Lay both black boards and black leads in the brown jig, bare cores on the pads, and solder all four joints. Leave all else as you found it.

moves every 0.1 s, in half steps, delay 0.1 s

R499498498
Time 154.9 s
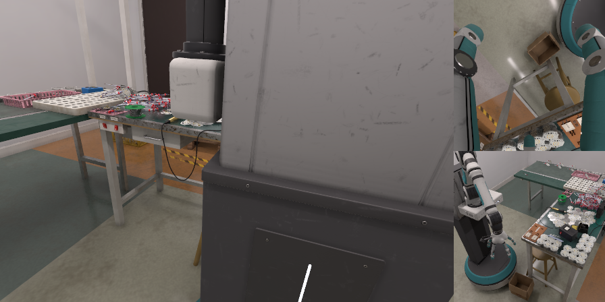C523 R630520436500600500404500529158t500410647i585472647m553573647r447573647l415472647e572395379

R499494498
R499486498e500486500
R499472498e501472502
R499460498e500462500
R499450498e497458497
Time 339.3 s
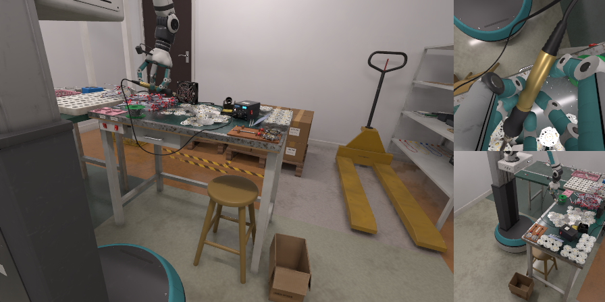C523 R425533494477596485503516599032t500480648i544487646m508512650r479531647l480491648e424384453

B529501499
R499496496 B522500500
B515500500
B507500500
hold
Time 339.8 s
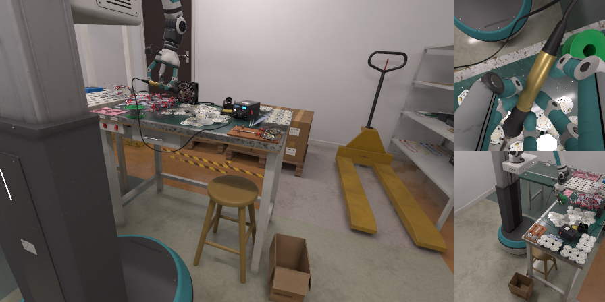C523 R429533506477596485503516599032t500480648i544487646m508512650r479531647l480491648e429384466

hold
hold
hold
R474498499497494503500
R441494496495490504500
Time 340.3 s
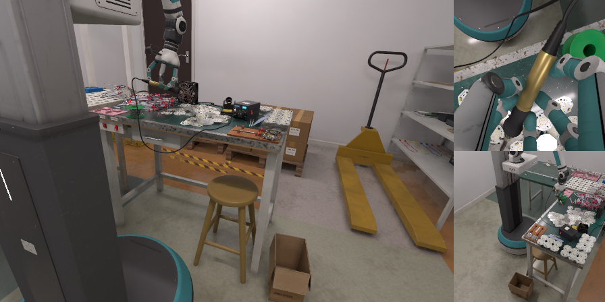C523 R429533506477596485502516599032t500480648i544487646m508512650r479531647l480491648e429384467

R417492495493486505500
R404492493492482507500
R399494493491482510500
R399494493489482510500
R399492493491482510500
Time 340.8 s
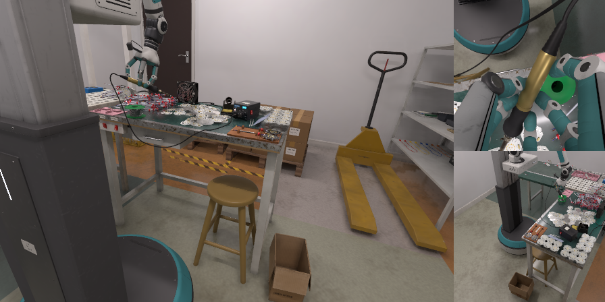C523 R404532505475593473486524596032t500480648i544487646m508512650r479531647l480491648e417385470

R399492493492482512500
R399494493492482512500
R399494493492484512500
R408494494492484512500
R423498492493486511500
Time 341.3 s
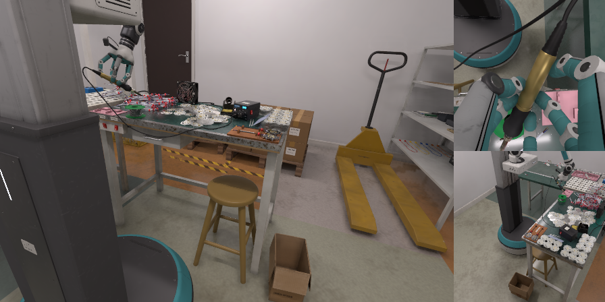C523 R375530502472588461468530590031t500480648i544487646m508512650r479531647l480491648e401389473

R449510495495492508500
R475520496
R493514498
R499502498501500502500
R501498497
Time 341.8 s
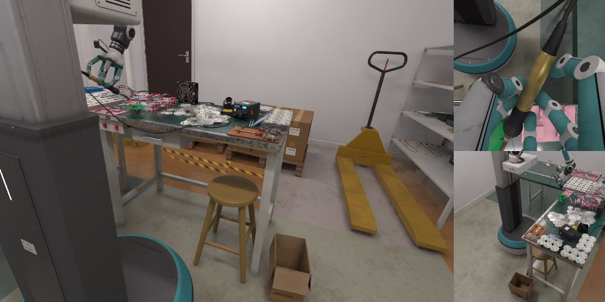C523 R365534502470585456461531587031t500480648i544487646m508512650r479531647l480491648e394394475

hold
hold
hold
R502496499
hold
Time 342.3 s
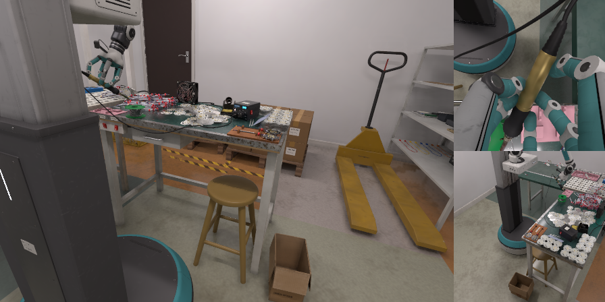C523 R365534502470585456461531587031t500480648i544487646m508512650r479531647l480491648e394394475

hold
hold
R492504501
R482510504
R478510504
R482508503
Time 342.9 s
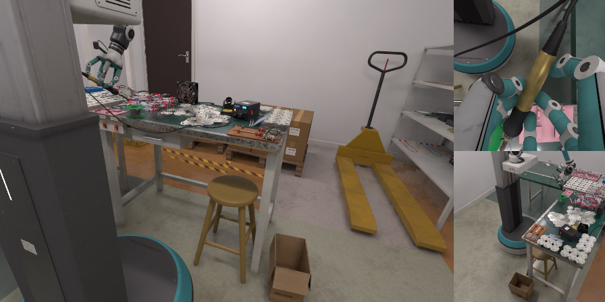C523 R363535503470585456461531587031t500480648i544487646m508512650r479531647l480491648e393396476

R487506500
R492502501
hold
hold
R501498497t500503498i498498502r499498499l505506497
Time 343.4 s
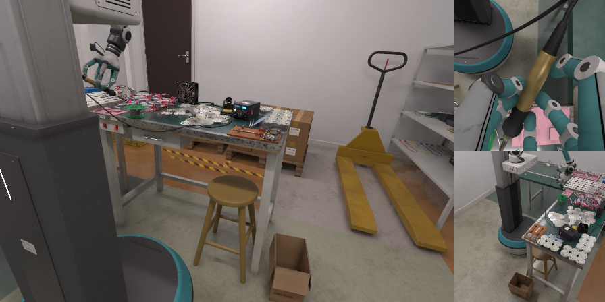C523 R360537504470585456461531587031t500480648i544487646m508512650r479531647l480491648e391398477

Rt500505497i496497502
Rt500507495i494496502r498497498l504506498
Rt500510494i493495501r497495498l504505498
Rt500512494i492494500r496493499
Rt500514494i492493498r495491500l503505498
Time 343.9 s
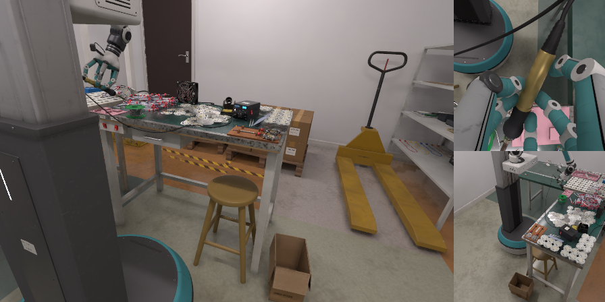C523 R360537504470585456461531587032t500479647i543487648m508511650r479532646l480491648e391398477

hold
hold
Rt500504499i500498498r500498499
Rt500506498i501496498r500496499
R505496496t500508498i501494498r500495499l503505498
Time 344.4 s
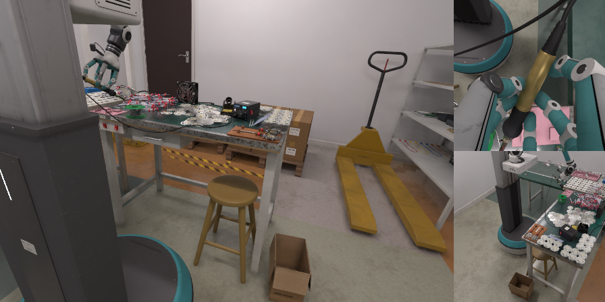C523 R360537504470585456461531587032t500479647i543488647m508512650r479531647l479491648e391398477

R509494495t500511496i499493498r499494499
R513490495t500513494i498492499r498493498
R517488494t500515492i496492500r497492498
R523486492
R524484491
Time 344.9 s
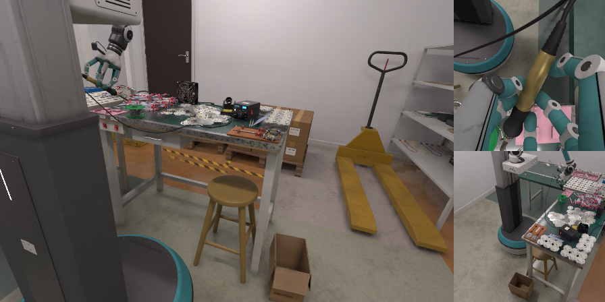C523 R362535503470585456461531587031t500480648i544487645m508511650r479531646l479491648e393396476

R517488494t500502498i498499501r499498500
Rt500504497i497498502r498497500
Rt500506496i495498502r497496500
Rt500510495i494497501r497494500
Rt500512495i493495500r496493501
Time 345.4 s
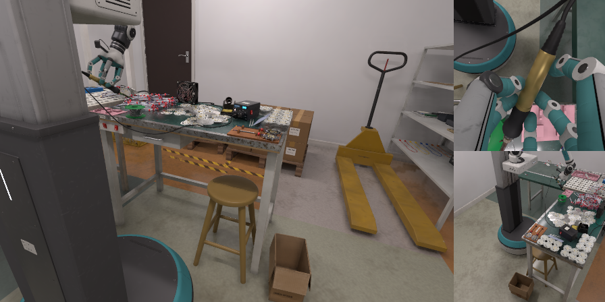C523 R366533502470585456461531587032t500479647i544487648m508511650r479531647l479491648e395394475

Rt500514494i492494498r496492500
R505488496
R514466491
R535456480t500503499i500498499r500498498
R567470467500498500500t500504499i499496498
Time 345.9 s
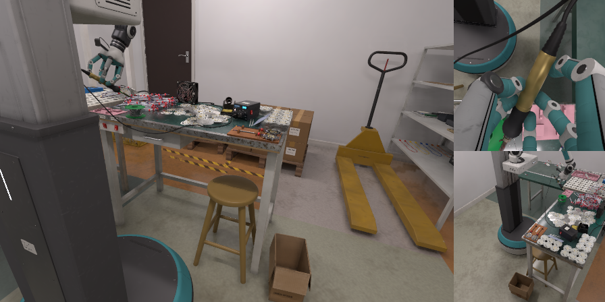C523 R367530501470585456461531587032t500480647i543488647m507512650r478531648l479491648e395391474

R588488457t500506498i499495498r498498498
R597496451498498501500t500509496i498493498r498496497
R598498449t500512495i497492498r497494498
R597498451498498501500t500514493i495492499r497493499
R597498451
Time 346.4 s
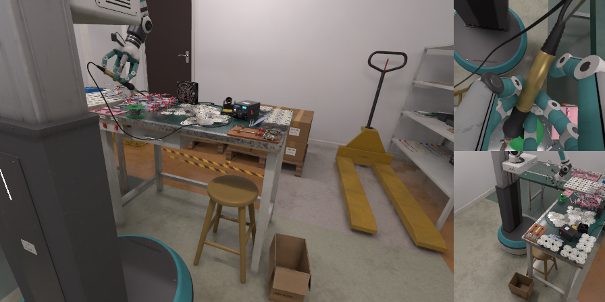C523 R390527491470584456460531586032t500479648i544486645m508511650r479531645l479491648e409384470

R597500451497496499500
R597500451
R599498451
R599498451499498498500
R599500451498496501500
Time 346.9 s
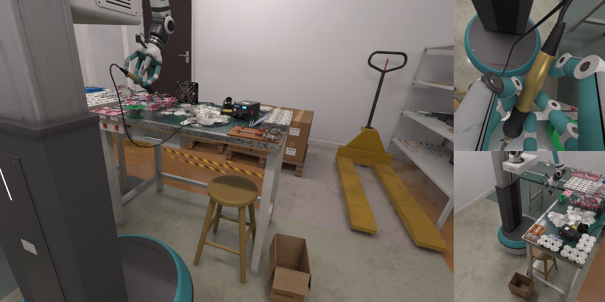C523 R417527478470584454458532585032t500480648i544486645m508511650r479531646l479491648e425381465

R598500453
R598498453
R599498451499498498500
R599498451497496499500
R599500451
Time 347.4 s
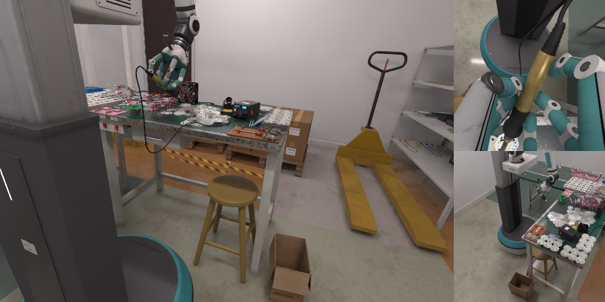C523 R443527465470583453457532584032t500480648i544486645m508511650r479531646l479491648e442381458

R598500453
R598500453499496498500
R600498452
R599498451497498499500
R598500453497498499500
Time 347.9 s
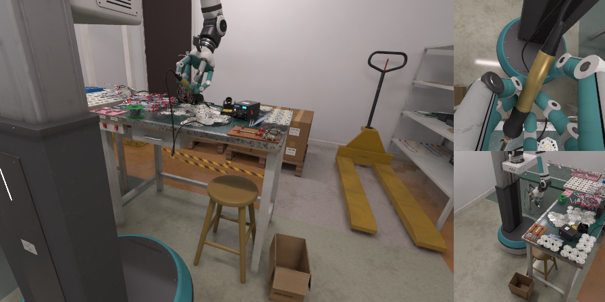C523 R470527452471583452455532583032t500480648i544486645m508511650r479531646l479491648e457383449

R598500453497496499500
R598500453
R598500453
R598498453498498501500
R597498451498496501500
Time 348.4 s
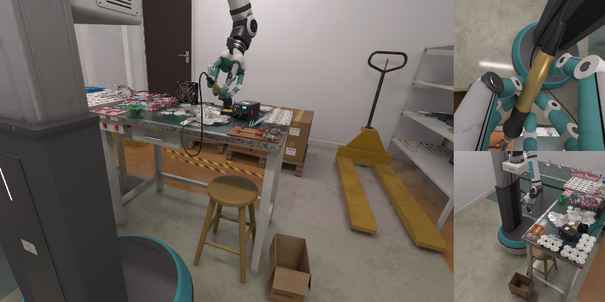C523 R498527439471582451454533582032t500480648i544486645m508511650r479531646l479491648e470389440

R597500451
R592506455
R580520462497498499500
R561536469t500503499i499500502r499498501
R538550482499498498500t500505498i497499502r499497502
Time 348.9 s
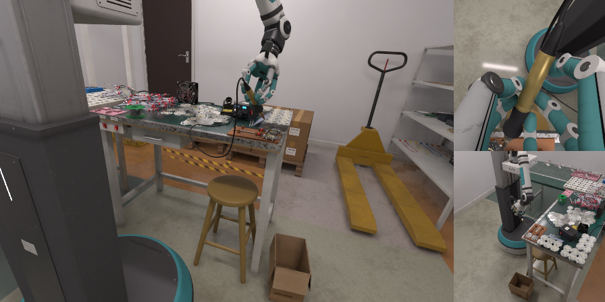C523 R523529427471581449452534581032t500480648i544486645m508511650r479531646l479491648e481400432

R518552491t500507497i495499502r498495502
R505546496t500510495i494497502r498493501
R499534498t500512493i493495500r497492499
R498516501t500514492i492494499r497491497l503504498
hold
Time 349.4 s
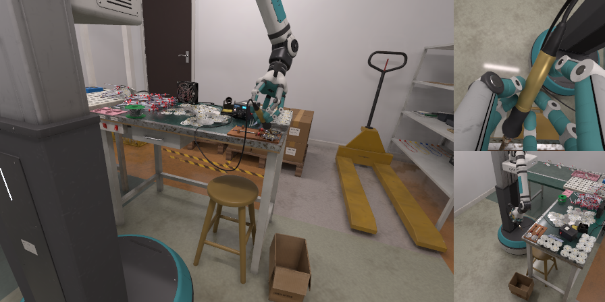C523 R529542424472581449452534581032t500480647i543488649m507512650r479531648l479491648e487412432

hold
hold
hold
hold
R496496500
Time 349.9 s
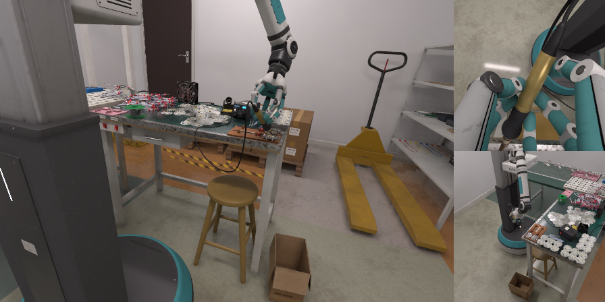C523 R529542424472581449452534581032t500480647i543488648m507512650r478531647l479491647e487412432

hold
R496498500
hold
hold
R492500514
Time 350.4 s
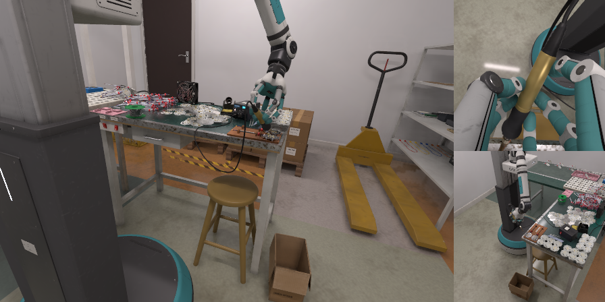C523 R529542424472581449452534581032t500480647i543488648m507512650r478531647l479491647e487412432

R487502528
R483502534
R482502532
R484504532
R487506528
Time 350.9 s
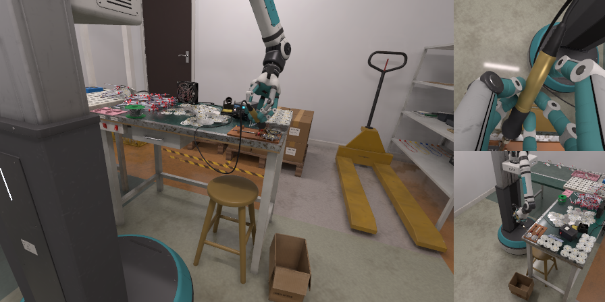C523 R525543432472581449452534580031t500480647i543488648m507512650r478531647l479491647e485413436

R491508521
R496510512
R498510505
R499508503
hold
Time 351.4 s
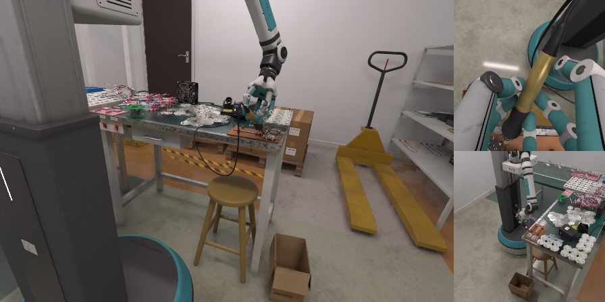C523 R524546437472581449452534581031t500480647i543488648m507512650r478531647l479491647e484416439

hold
hold
hold
hold
hold
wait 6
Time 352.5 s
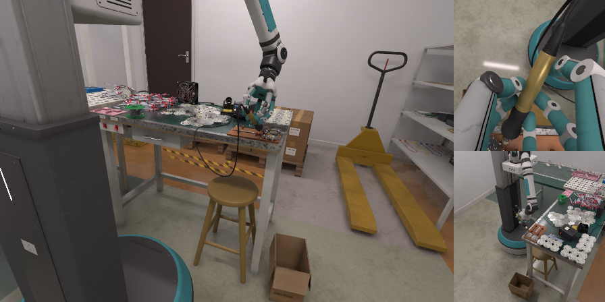C523 R524547437472581449452534581031t500480647i543488648m507512650r478530647l479491647e485417439

hold
hold
hold
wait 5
R497492499
R497488499
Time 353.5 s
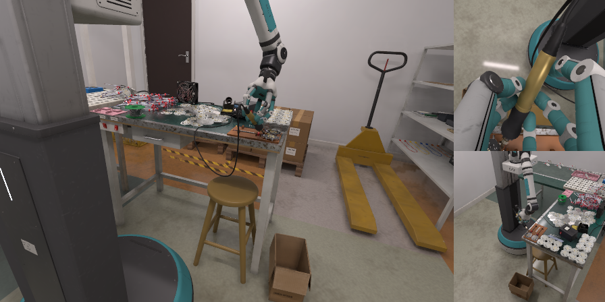C523 R524547437472581449452534581031t500480647i543488648m507512650r478530647l479491647e485416439

R497486497
R497486497
R499490498
R499494498
hold
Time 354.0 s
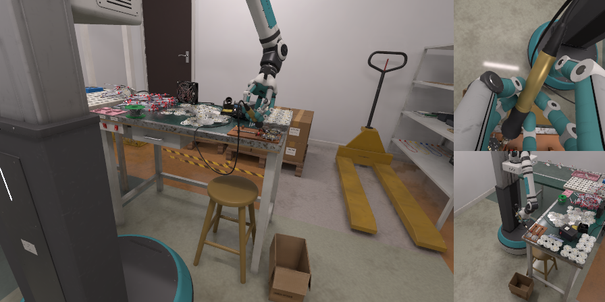C523 R524544436472581449452534581031t500480647i543488648m507512650r478530647l479491647e484414439

hold
R495500491
R493502486
R494506489
R497508497
R498508501
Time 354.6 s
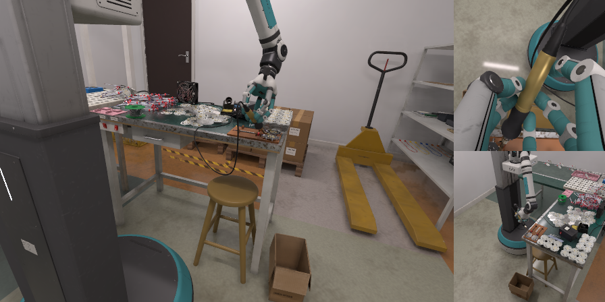C523 R523545435472581449452534581031t500480647i543488648m507512650r478530647l479491647e484414438

R498506501
R498502501
hold
hold
hold
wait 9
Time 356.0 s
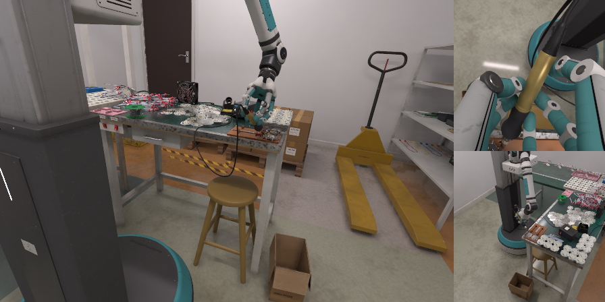C523 R523547435472581449452534581031t500480647i543488648m507512650r478530647l479491647e485415438

hold
hold
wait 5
R497492499
R496486495
R490482485
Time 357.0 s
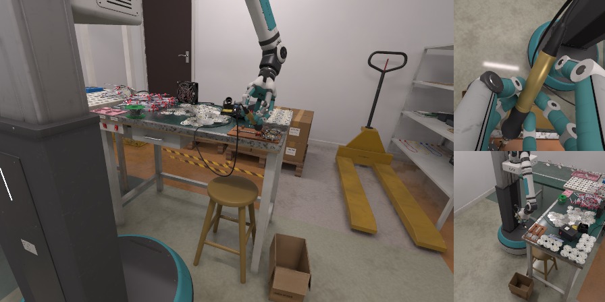C523 R523546435472581449452534581031t500480647i543488648m507512650r478530647l479491647e485415438

R485480476
R489484481
R495492493
hold
hold
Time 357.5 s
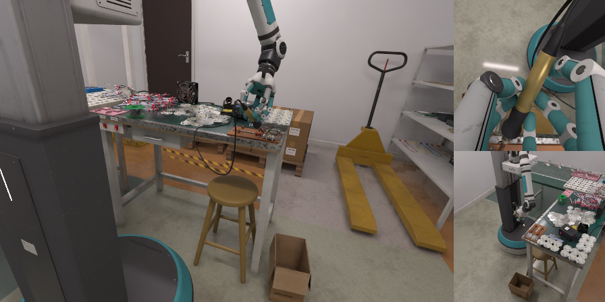C523 R521543431472581449452534581031t500480647i543488648m507512650r478530647l479491647e484410436

hold
hold
hold
hold
R496472501
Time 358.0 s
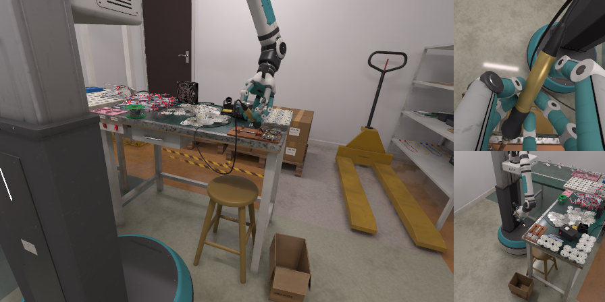C523 R521543431472581449452534581031t500480647i543488648m507512650r478530647l479491647e484410437

R488450509502498499500
R466454530508498497500
R442474551511498496500
R430494564515496494500
R423508569518494496500
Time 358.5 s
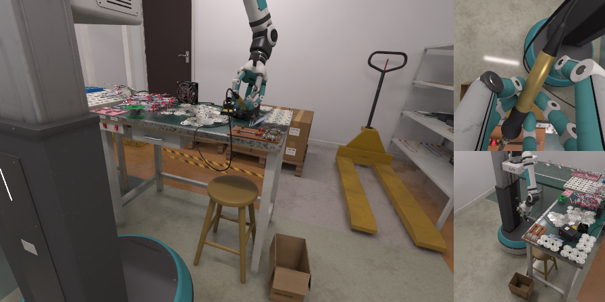C523 R513535440475585453451530582031t500480647i543488648m507512650r478530647l479491647e478400439

R422512572518494496500
R424512571519496495500
R423514569519496493500
R421514570517494494500
R422512572518494496500
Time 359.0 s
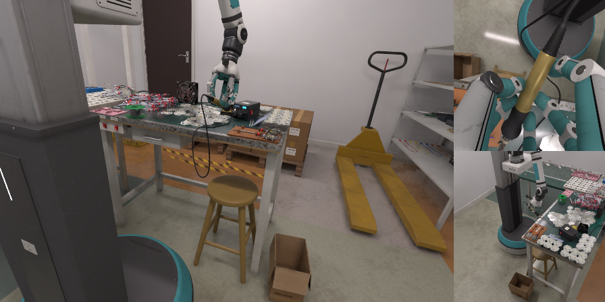C523 R492539460483593467448520583031t500480647i543488648m507512650r478530647l479491647e467392448

R424512571519496495500
R424514571519496493500
R424514571519494493500
R424514571519494493500
R424514571517494494500
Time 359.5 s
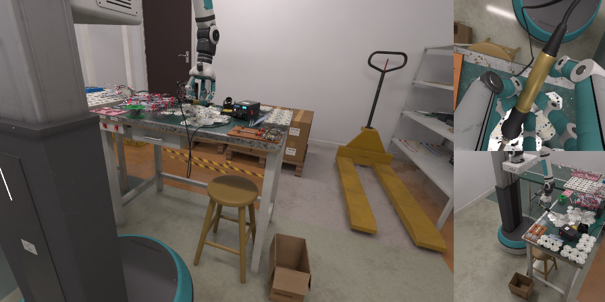C523 R471544480490598482444510582031t500480647i543488648m507512650r478530647l479491647e454389458

R424514571517494494500
R426514570519494493500
R426514570519494493500
R427516568517496494500
R437528560515496494500
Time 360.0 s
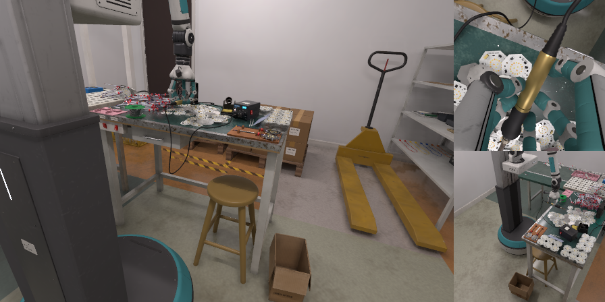C523 R450548501498600497440501580031t500480647i543488648m507512650r478530647l479491647e439390468

R451544546511496496500
R474554527508498497500
R492556507
R500552500
R501546497
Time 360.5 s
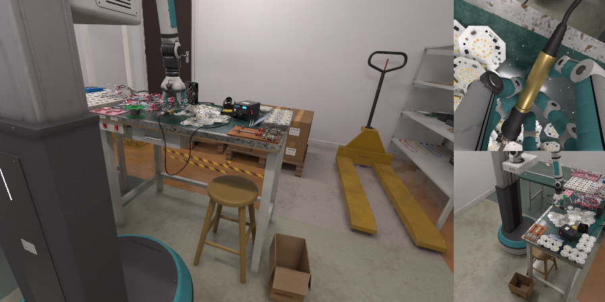C523 R441562509501600503438498578031t500480647i543488648m507512650r478530647l479491647e431401477

R501536497
R502524499
R501510497
hold
hold
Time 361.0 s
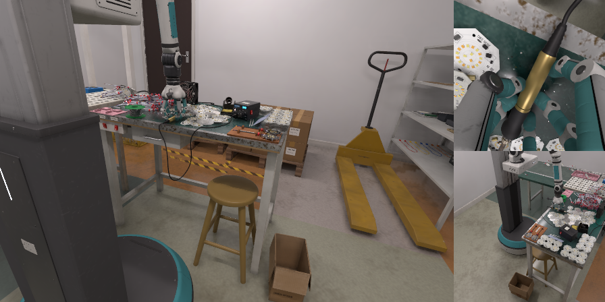C523 R441569509501600504438498578031t500480647i543488648m507512650r478530647l479491647e432408480

hold
hold
R504498499
hold
hold
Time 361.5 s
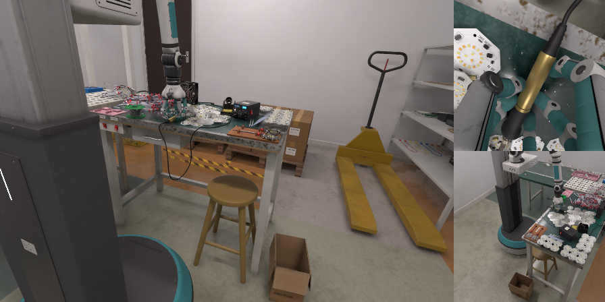C523 R441569509501600504438498578031t500480647i543488648m507512650r478530647l479491647e432408480

hold
R501498497t500497500i504499500m499498498r498503500l497499500
Rt500491498i515495501m504505501r491512503l494498499
Rr491512502l494499499
Rt500491497i514494500m504506500r491512502l493499499
